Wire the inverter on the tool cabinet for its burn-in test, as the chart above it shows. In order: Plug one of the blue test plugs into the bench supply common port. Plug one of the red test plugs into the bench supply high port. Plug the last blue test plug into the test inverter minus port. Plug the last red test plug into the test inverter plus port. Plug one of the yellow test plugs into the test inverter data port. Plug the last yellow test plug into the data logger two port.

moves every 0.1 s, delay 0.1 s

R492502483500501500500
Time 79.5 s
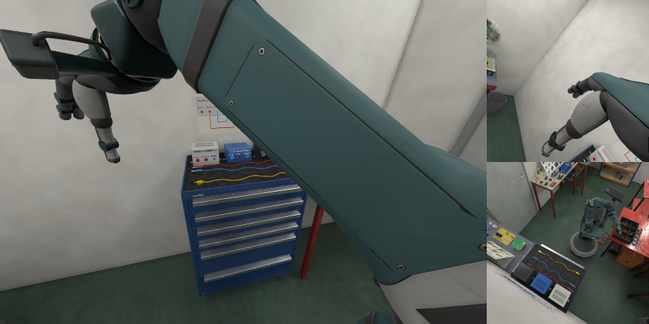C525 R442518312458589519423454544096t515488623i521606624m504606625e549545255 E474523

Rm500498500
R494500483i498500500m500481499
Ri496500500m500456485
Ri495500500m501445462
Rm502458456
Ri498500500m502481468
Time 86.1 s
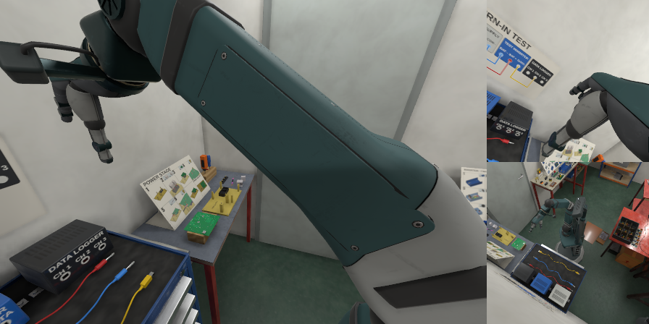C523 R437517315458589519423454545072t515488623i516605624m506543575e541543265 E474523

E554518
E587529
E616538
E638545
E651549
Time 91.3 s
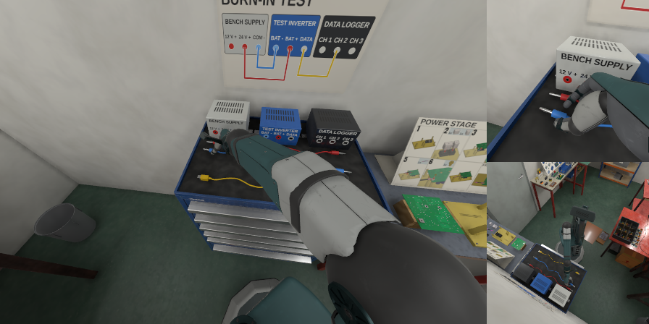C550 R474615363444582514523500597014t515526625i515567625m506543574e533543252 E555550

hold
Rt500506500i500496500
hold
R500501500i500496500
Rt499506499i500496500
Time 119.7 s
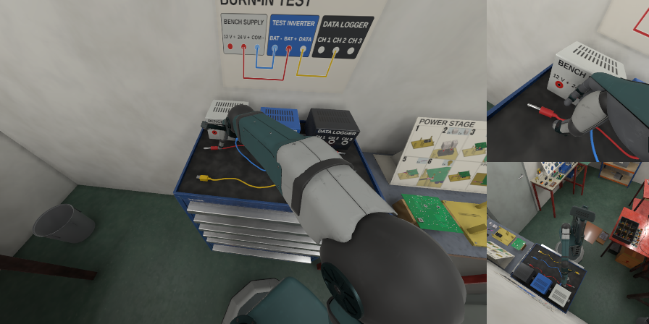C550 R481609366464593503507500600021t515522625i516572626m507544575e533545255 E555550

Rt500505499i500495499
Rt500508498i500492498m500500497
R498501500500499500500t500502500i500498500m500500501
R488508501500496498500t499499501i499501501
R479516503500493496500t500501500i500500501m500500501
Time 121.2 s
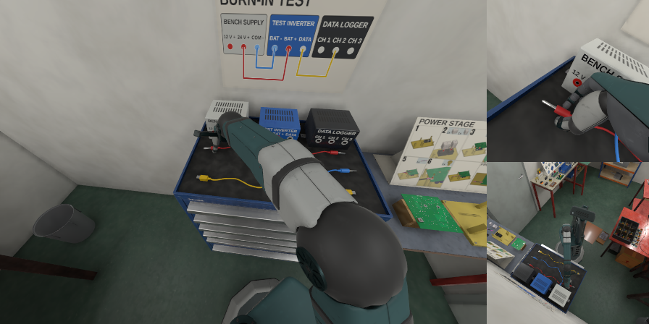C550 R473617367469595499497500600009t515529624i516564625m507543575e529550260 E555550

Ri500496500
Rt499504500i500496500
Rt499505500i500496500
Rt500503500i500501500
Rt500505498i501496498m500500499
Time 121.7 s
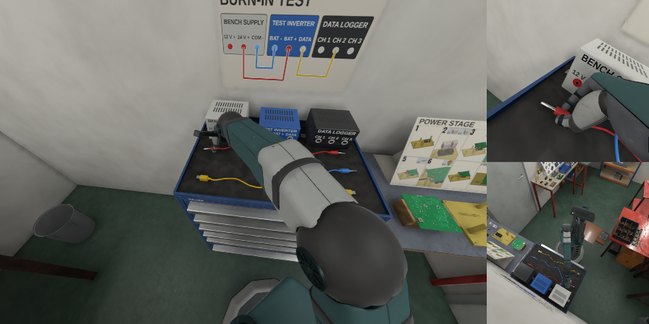C550 R473616367469595499497500600004t515532625i516559626m507543575e529550260 E555550

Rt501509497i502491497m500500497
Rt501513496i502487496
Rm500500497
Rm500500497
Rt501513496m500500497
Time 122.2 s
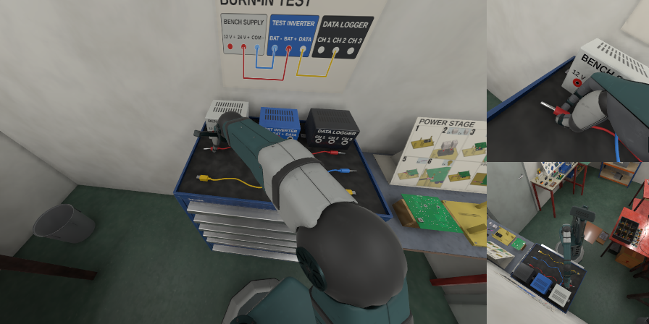C550 R473616367469595499497500600002t516533624i516558625m507544571e529550260 E555550

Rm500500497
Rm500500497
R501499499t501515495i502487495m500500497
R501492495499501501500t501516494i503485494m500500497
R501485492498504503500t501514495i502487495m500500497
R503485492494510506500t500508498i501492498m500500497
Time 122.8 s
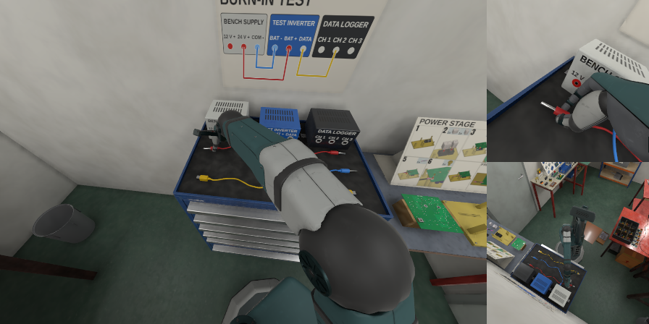C550 R473613365467594499500501600002t516534624i516558625m507544565e530548258 E555550

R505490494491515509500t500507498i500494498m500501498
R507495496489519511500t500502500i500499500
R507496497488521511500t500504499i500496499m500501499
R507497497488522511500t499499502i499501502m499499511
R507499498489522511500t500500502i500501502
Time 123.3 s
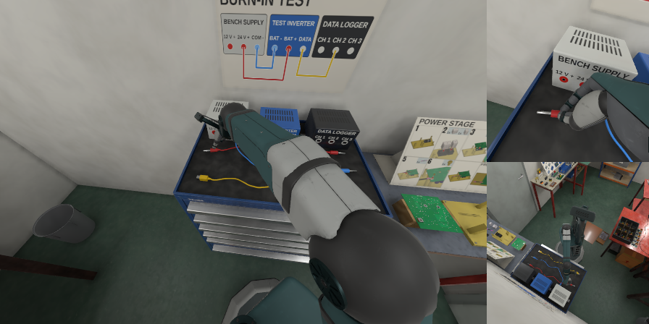C550 R475610363450586496529521593000t516540623i517552624m507545563e531547256 E555550

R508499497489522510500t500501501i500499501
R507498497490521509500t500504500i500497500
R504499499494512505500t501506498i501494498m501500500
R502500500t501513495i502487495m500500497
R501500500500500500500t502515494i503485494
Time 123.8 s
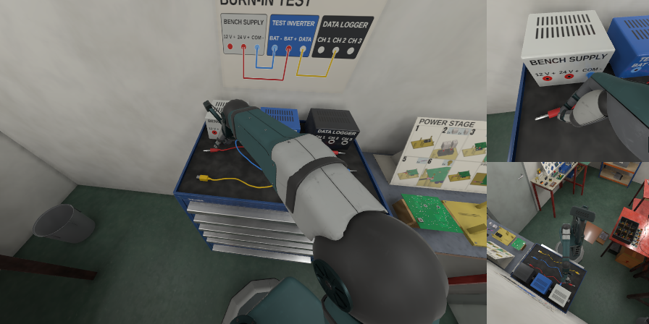C550 R478609362437578501552541575000t515541624i517552625m506543574e532546256 E555550

Rt500506498i501494498m500500497
R500500500t500503499i500497499m500500497
R500500501501497499500t500501499i500498499
R500499501504492496500t500495500i499505501m500500501
R500498502506486493500t500488500i499513500m500500504
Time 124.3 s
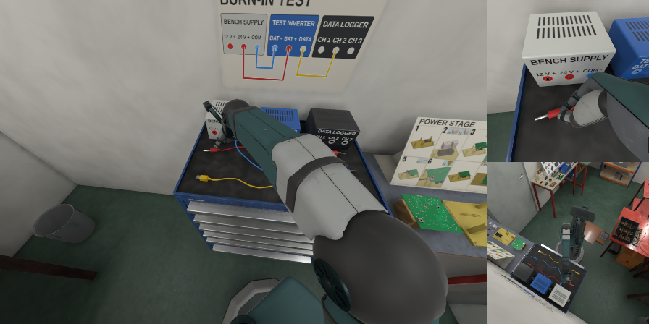C550 R478609362438578500550539578000t515540624i517552626m506544569e532546256 E555550

R500498503508481490500t500485500i498516500m500500505
R500498504510479489500t500489500
R500497503510478488500i499506500
R500497503510478488500
R499498503510480489500
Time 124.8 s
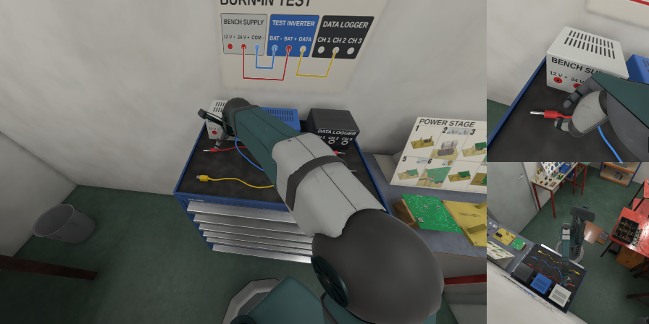C550 R479608364456590494522517596015t515526624i515568626m506544574e532547257 E555550

R499499502508483490500
R499499501507486491500
R499499501506488493500
R499499501505491494500
R500499500503494496500
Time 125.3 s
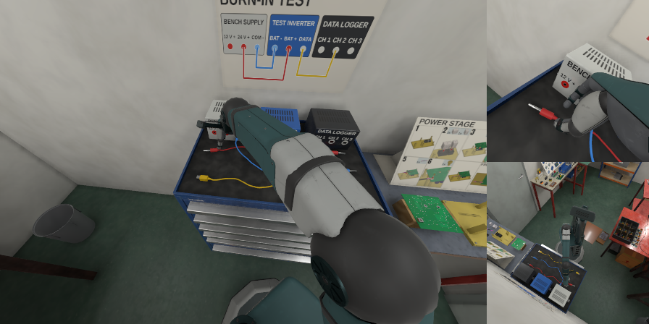C550 R479608365474596497495502600015t515526624i515568626m506544574e532547257 E555550

hold
hold
R491510499500500501500
R483519498500500502500
R485521498500500502500
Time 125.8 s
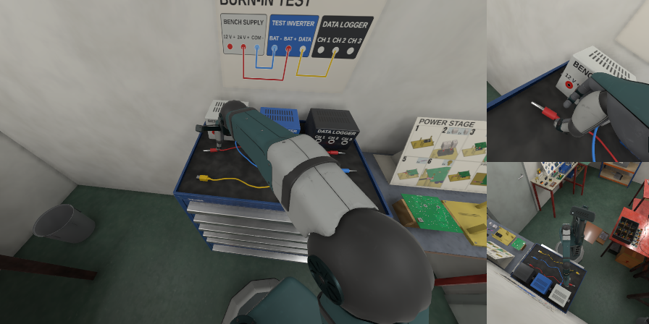C550 R476611365475597497491500600015t515526624i515568626m506544574e531547257 E555550

R492517498t500501500
R497509499
hold
hold
Rt500505500i500495500
Rt500510500
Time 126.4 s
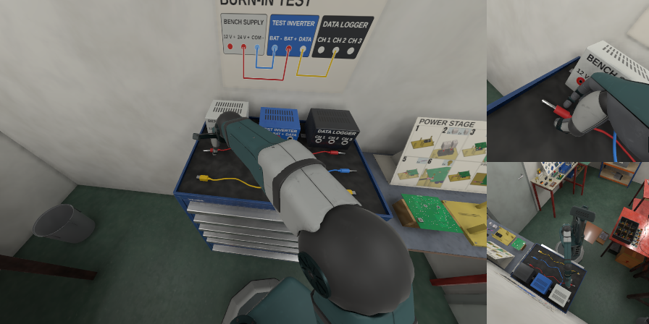C550 R473616364474596498491500600013t515527624i515567626m506544574e529549258 E555550

R500501499i500494500
Rt500503500i501494500
Rt500501500i500496500
R500501500500500500500t500502499i501494498m500500499
Rt501507498i501492497m500500497
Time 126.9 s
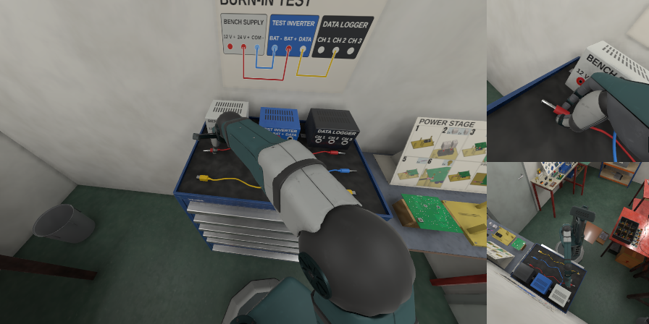C550 R473616364474596498491500600004t515534624i515562626m506544574e529549258 E555550

hold
Rt501505499i501496499m500500497
Rt500503499i500498499m500500497
Rm500500497
Rm500500497
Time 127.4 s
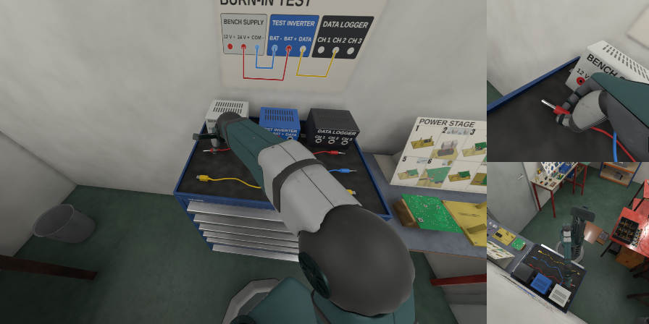C550 R473617364474596498491500600003t515534624i516561625m506544570e529549258 E555550

hold
R500500499500501501500
R501501498500508507500
R503501496500515513500
R504501495501516516500
R503502495502515517500t501504499i500495499
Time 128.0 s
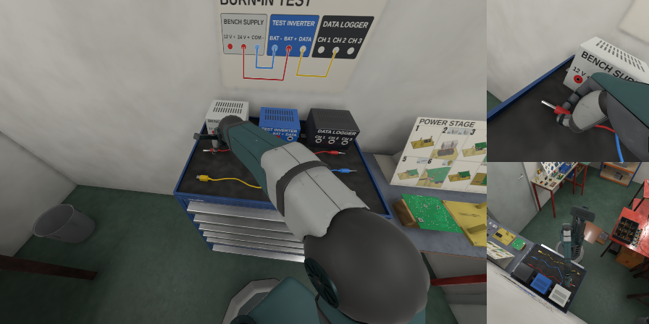C550 R473617363464593501502500600003t515535624i515561625m506544568e531547256 E555550

R503502495502514517500i501495499
R503502495502512515500t501505499i501494499m500500499
R502502497502507509500t501506499i501493498m500500498
R501501499i501492498m500500497
Ri501493498
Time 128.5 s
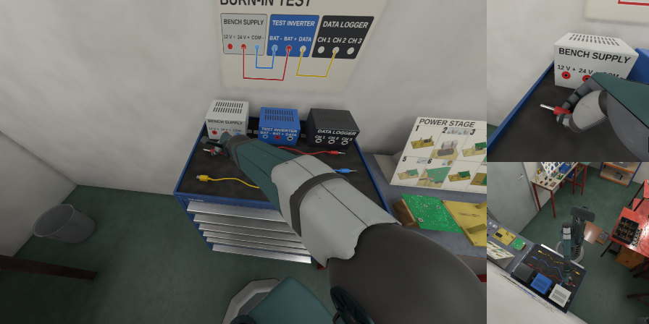C550 R474617362442580515525500597002t515535624i516561626m506544567e533543251 E555550

Rt501506498m500501498
R500499499499500500500t501508497i501491497
R500492499498501501500t502514495i502486495
R501484498497504503500t502513496m500500499
R503484498493509508500t501508498i501492498
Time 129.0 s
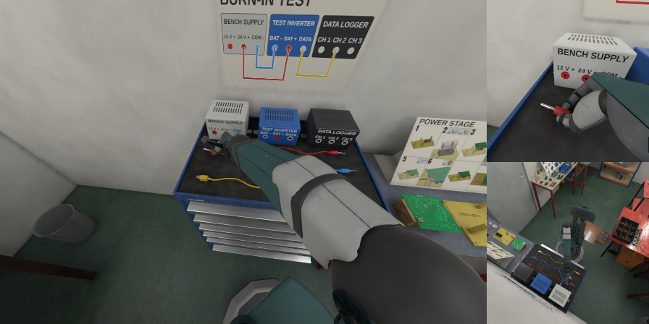C550 R474616361441580515526501597002t515536624i516560625m506545564e534542250 E555550

R506490498489514511500t501506498i501494498
R507495499487517513500
R506497499487518514500
R506497498487519513500
R507498498486519513500
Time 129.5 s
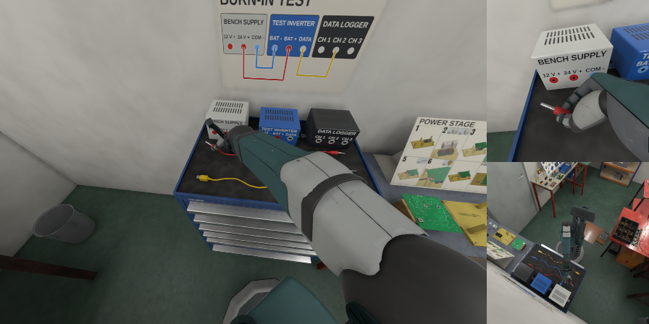C550 R476610360430569517547527584002t515535624i516560625m507545563e535541248 E555550

R507499498486520513500
R507499498487521512500
R507498499487521512500
R506497498487521511500
R506498498487521511500t501507498i501492498
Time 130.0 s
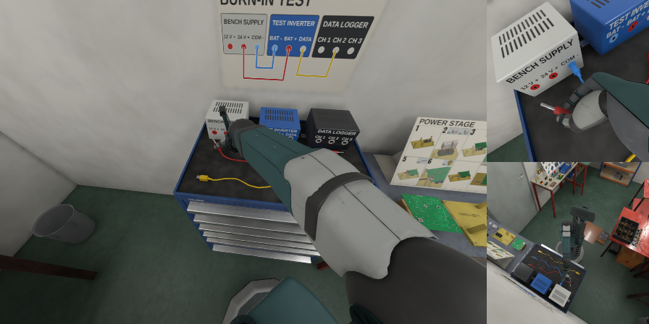C550 R480609360423556532564561547002t515535624i516561625m507545563e535541248 E555550

R505498498488522510500
R505499499488522509500i501493498
R504499500488521508500
R503500502490519507500
R502502504492516506500
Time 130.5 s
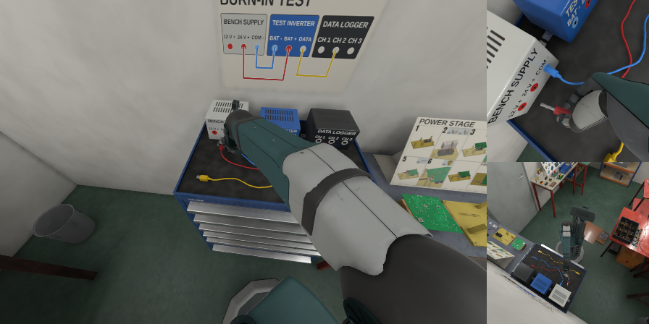C550 R482608360429552548562578509002t515535624i516560625m507545563e535542249 E555550

R501503505494512504500
R501503506496509503500
R501502504498505502500
hold
R500500500500500500500
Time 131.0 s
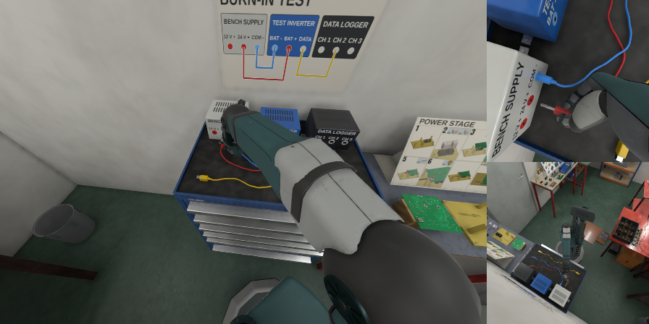C550 R483609363437552558556582488002t515535624i516560625m507545563e533544253 E555550

hold
hold
R501499504
R501499509499501500500
R501500510
R501500508
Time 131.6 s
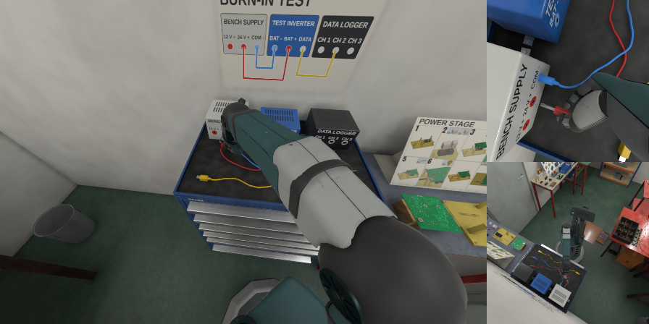C550 R483609365437552558556582487002t515535624i516560625m507545563e532545255 E555550

R501500506t500506499i501492498
R501500506500500500500
R501499506
R501499505t501508498i501491498
Rt502510497i502489497
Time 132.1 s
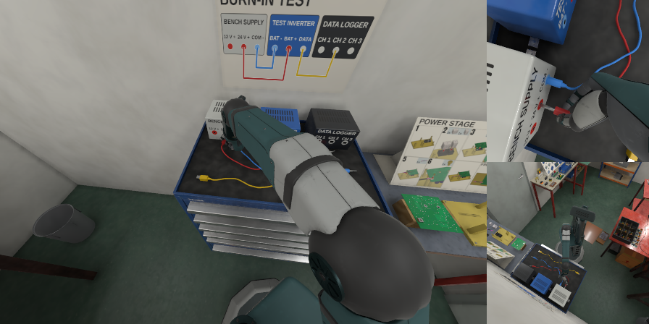C550 R484609368438553558556581486002t515535624i516560625m507545563e532547258 E555550

Rt501511497i502487496
Rt502513496i503485495
Rt502515495i503483494
Rt503520492i504478491
R499500502t504532485i506467483
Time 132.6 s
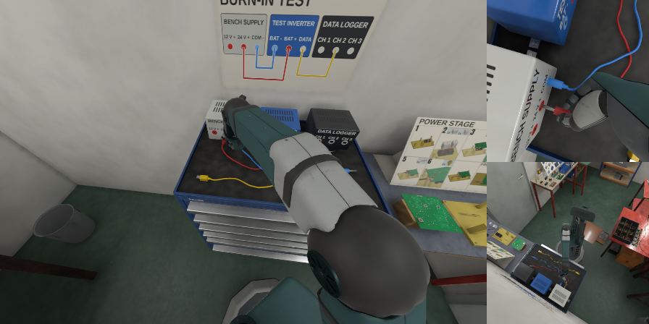C550 R484609369438553558556581486001t515536624i516560626m507545563e532548258 E555550

R499500504t506537480i508462478
R500499506
R500499507t506537480
R500499508501499499500i508461478
R499500510i508461477
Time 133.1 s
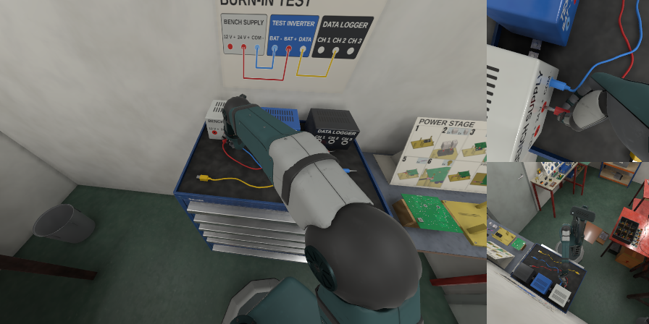C550 R485609371438553558556581485000t514537624i516560626m507545563e531549260 E555550

R499500511
R498500512
hold
R498499511
hold
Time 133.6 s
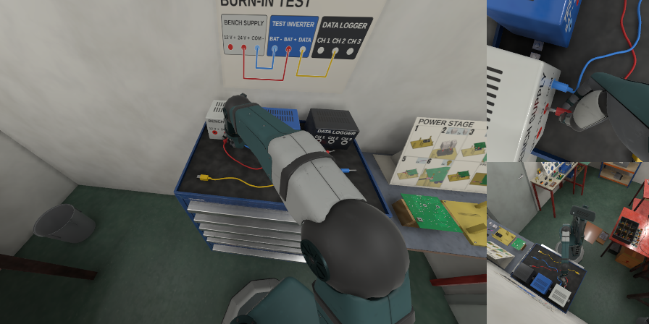C550 R485609372439554558557581485000t511538623i516560626m507545563e531550262 E555550

hold
hold
hold
hold
R498499508
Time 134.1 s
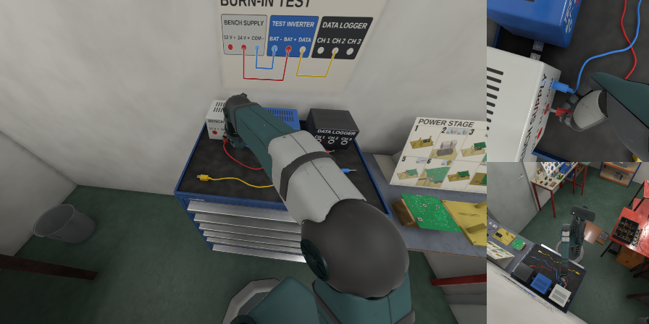C550 R485609373439554558557581485000t511538623i516560626m507545563e531550262 E555550

R498499507
R498500508
R498500509
R497500510
R496499511
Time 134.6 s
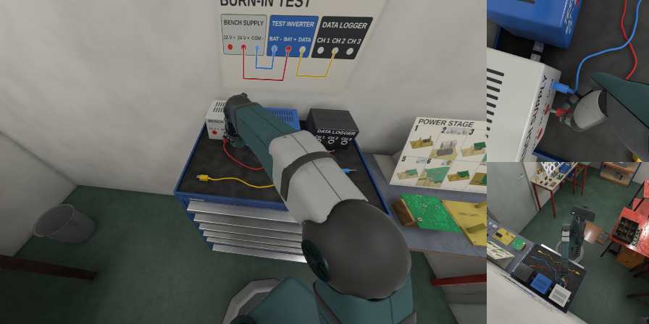C550 R486609373439554558557581485000t510538623i516559625m507545563e531550262 E555550

R497500511
R497501511
hold
hold
R496501509501498500500
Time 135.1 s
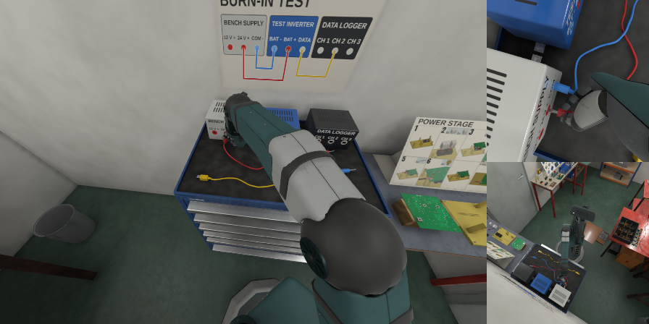C550 R486609373439554558557581485000t509539623i516559625m507545563e531551263 E555550

R496501507
R497502508t510530485i507466482
R497502509t509526488i506470486
R496501511t509522491i505475489m500500501
Rt508517494i504479492m500500502
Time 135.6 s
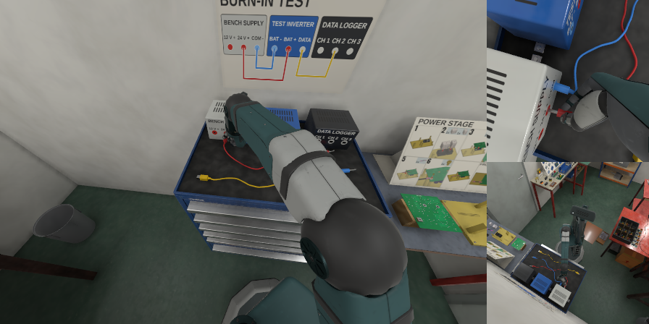C550 R486609373439554558557581485000t509539623i516559625m507545563e531551263 E555550

R496501512t508512496i503483494m500499503
Rt504503500i501492498m500499503
R496503512t503499501i500496499m500499504
hold
Rt502500500i501495499m500500503
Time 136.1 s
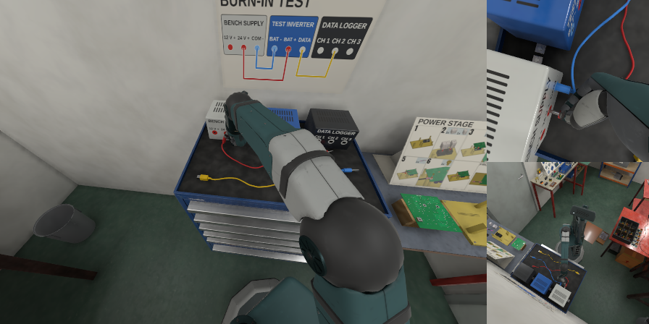C550 R486608374439554559557581484000t513543622i516555625m507544567e531551264 E555550

hold
Rm500500502
Rt501497500i500500499
Rt501490501i499507500m500500502
Rt501486502i499512501m500500502
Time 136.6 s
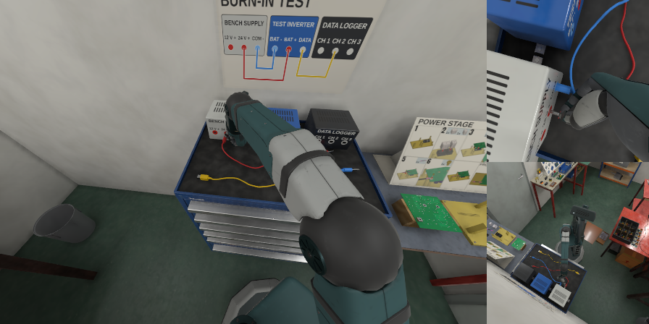C550 R487608374440554559557581484000t514542623i516554625m507543571e531551264 E555550

Rt501488502i499512501m500500502
Ri499512501m500500502
Ri499512501
R497507509i499513501
Ri499514501
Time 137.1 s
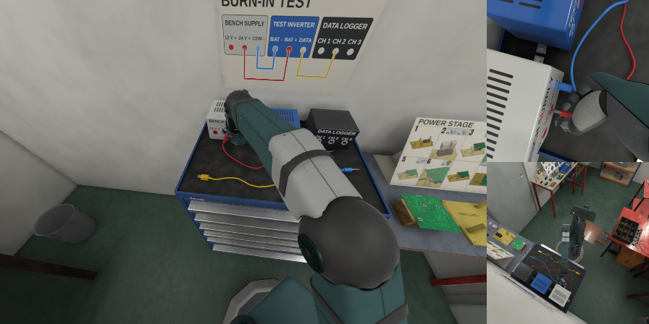C550 R486607375440554559557581484009t515528625i516561624m507543574e532552264 E555550

Ri499514501
R498507507i500515502
R502505502503498501500
R505503495505500502500i500515502
R505504488508502505500i500515501
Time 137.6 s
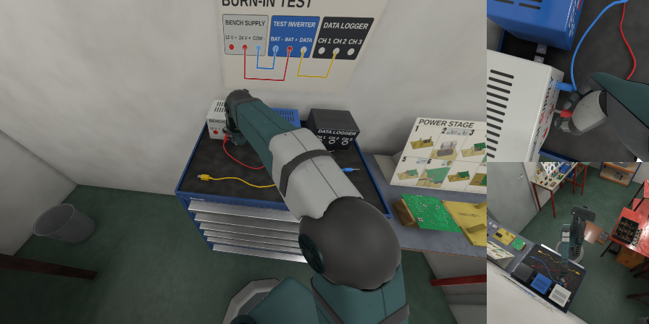C550 R487607375440553560556581484012t515527625i515564625m507543574e533551263 E555550

R502504483510504508500i500514501
R496502479510504508500i501505500
R493502479509504508500i500499500
R495503485507504507500i500491500
R497502489505503506500i500489500
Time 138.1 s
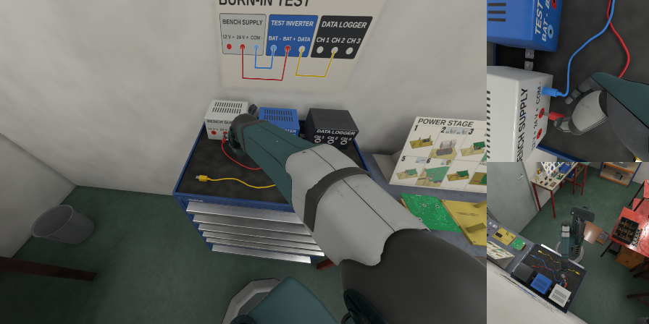C550 R487608365440533573542591493019t515527625i515578626m507543574e536540247 E555550

R499501493i500491499
hold
R501501500
hold
R501500502
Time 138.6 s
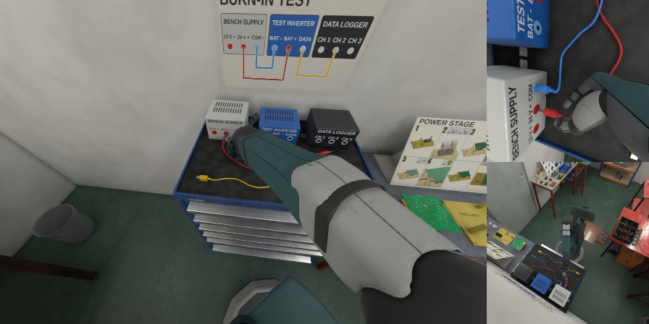C550 R487608363441528576538592496013t515527625i515567625m507543574e537539245 E555550

R498501509499499498500
R495502517498498497500
R493503517498498498500
R493503511
R496501505
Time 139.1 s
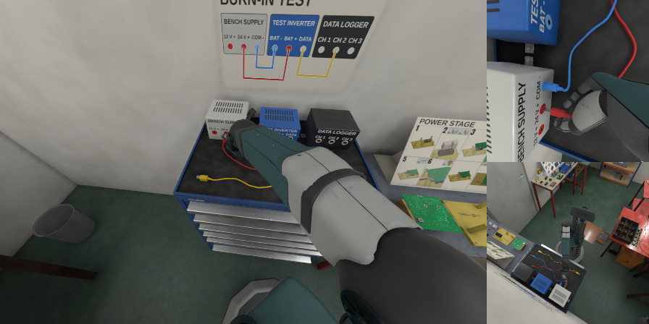C550 R485609368440532573541591494013t515527625i515567625m507543574e535543250 E555550

hold
R500500500
Rt500506499i500496500
hold
Rt500505500i500496500
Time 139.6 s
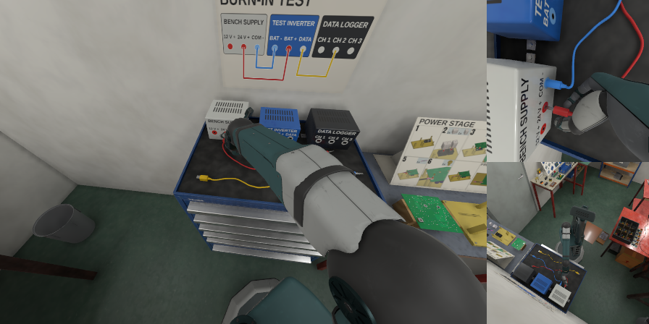C550 R484610370440532573541591494010t515530624i515565625m507543574e534544252 E555550

Rt500503500i501495500
Rt500503500
Rt500504500i501495500
Rt499500500i500499500
Rt500505498i500494498
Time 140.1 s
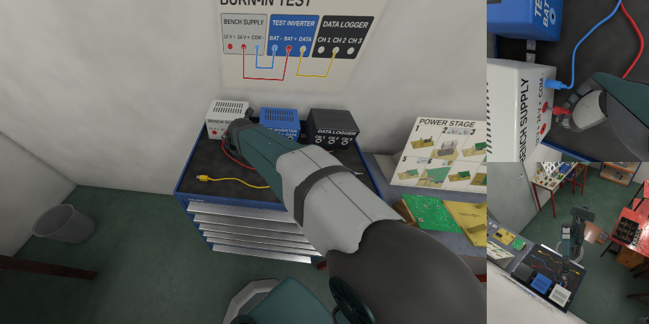C550 R484610370440532573541591494004t515534625i516561626m507543574e534543252 E555550

Rt501511496i502488496m500500497
Rt502515494i503485494
Rt501514495m500500497
Ri502485495m500500497
Rt501514496m500500497
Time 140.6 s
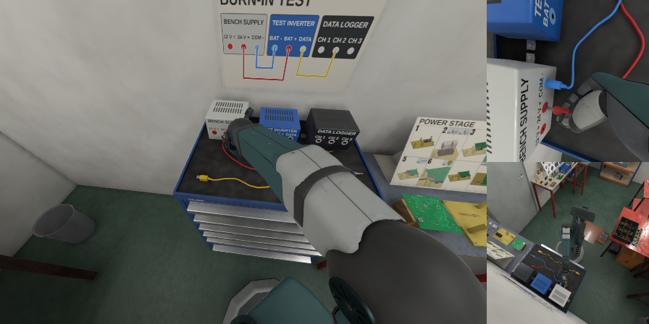C550 R484610370440532573541591494001t516535624i517560625m507544571e534543252 E555550

Rm500500497
Rm500500497
hold
R500500500501501501500m500500497
R499500500502502503500
R499501499502502503500
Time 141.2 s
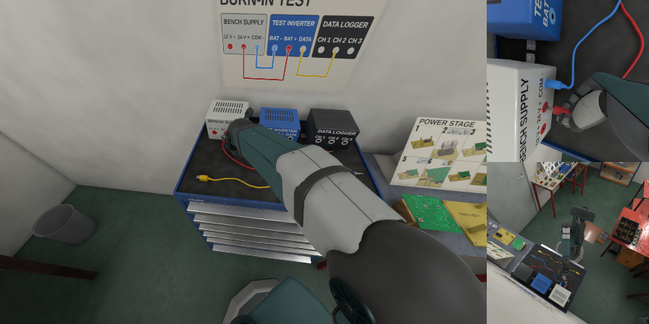C550 R484610370440531574541591495001t516535624i516560625m507544566e534543252 E555550

R499501499501502502500i502485494m500501498
hold
hold
hold
Rt502524490i504476489
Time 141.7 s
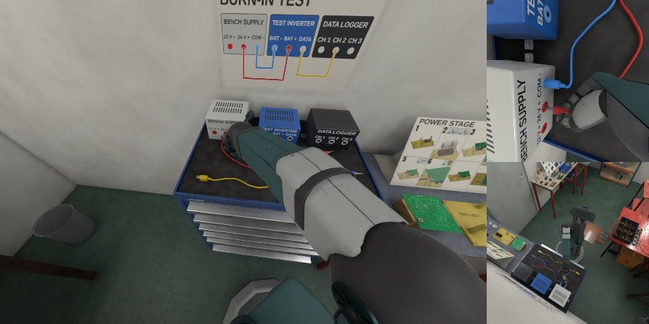C550 R484610370441528576538593495002t516535624i516559625m507545563e534543251 E555550

Rt504535481i507465480m500500501
R500500502t505536480i507464479
R500499505t504536481i505463478m499500500
R501499507t505535481m500500499
R501500508
